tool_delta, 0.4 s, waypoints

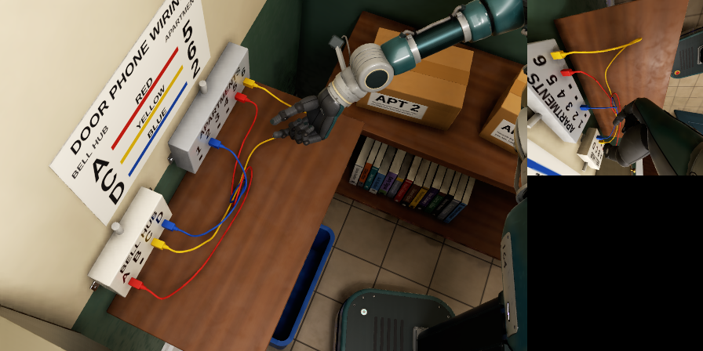R 21 908 516, -93 7 -36, 10 99 -5, 22, tips 15 22 124, 15 73 125, 6 43 74, -10 40 66, -21 39 60. Base. Camera 1112, -1 91 41, 100 1 0

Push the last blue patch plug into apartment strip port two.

R489494492500500500501t500500500i500500500m500500500r500500500l500500500 B500500500
